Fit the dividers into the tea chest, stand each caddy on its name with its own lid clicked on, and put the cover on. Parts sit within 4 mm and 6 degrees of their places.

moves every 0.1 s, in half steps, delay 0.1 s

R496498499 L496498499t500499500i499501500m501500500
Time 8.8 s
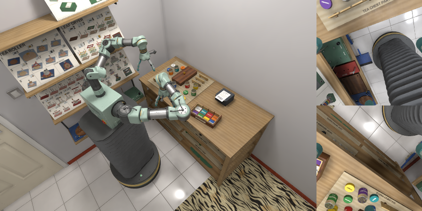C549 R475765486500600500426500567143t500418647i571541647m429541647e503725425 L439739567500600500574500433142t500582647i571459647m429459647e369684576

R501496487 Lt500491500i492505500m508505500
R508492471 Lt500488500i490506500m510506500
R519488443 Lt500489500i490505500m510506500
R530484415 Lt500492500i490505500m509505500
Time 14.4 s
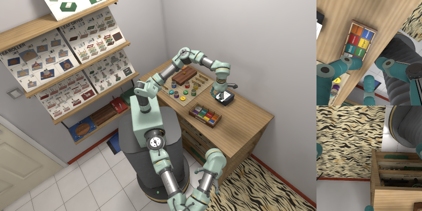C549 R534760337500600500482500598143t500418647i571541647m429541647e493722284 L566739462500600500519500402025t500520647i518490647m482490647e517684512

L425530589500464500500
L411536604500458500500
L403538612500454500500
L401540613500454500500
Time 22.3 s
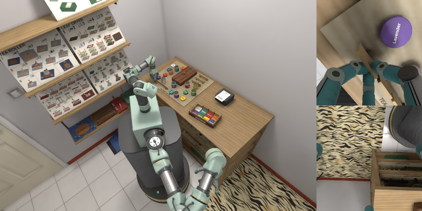C549 R534760337500600500483500598143t500418647i571541647m429541647e493722284 L445810607500600500576499565001t500511646i505495646m494495646e398748554

L548412440497498501500e500474506
L569438414497498503500
L584462398495496502500
L591480388
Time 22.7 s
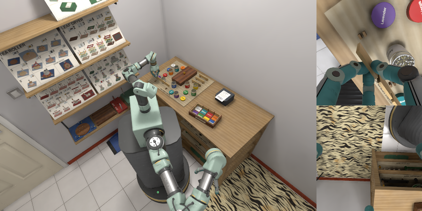C549 R534760337500600500483500598143t500418647i571541647m429541647e493723284 L451797600500600500575500566001t500511646i505495646m494495646e398744554

L595490383495496502500e536510517
L595494381
L597496384497496501500
L597496384496496500500
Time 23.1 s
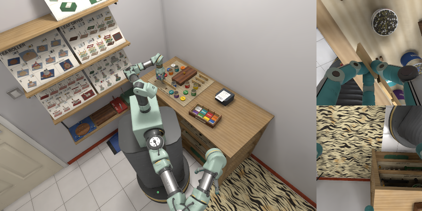C549 R534760337500600500483500598143t500418647i571541647m429541647e493722284 L465795583499600498574502567001t500511646i505495646m494495646e402744557

L595496383496496500500e572472535
L595496381495496502500e585452541
L595496381495496502500e595432543
L595498381495494502500e613422541
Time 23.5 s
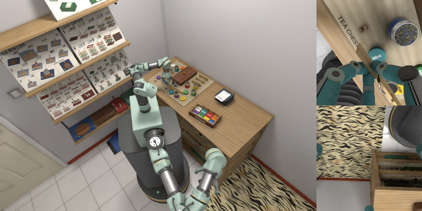C549 R534760337500600500483500598143t500418647i571541647m429541647e493722284 L480795565498600497573504569001t500511646i505495646m494495646e412741562

L595498381e626420536
L595498381496494500500
L596498379496496500500
L596498379495496502500
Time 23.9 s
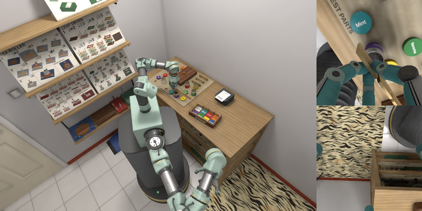C549 R534760337500600500483500598143t500418647i571541647m429541647e493723284 L495795548496600495571506570001t500511646i505495646m494495646e429729568

L598498380495496502500
L598498380495496502500
L597498382496494500500
L595498381496494500500
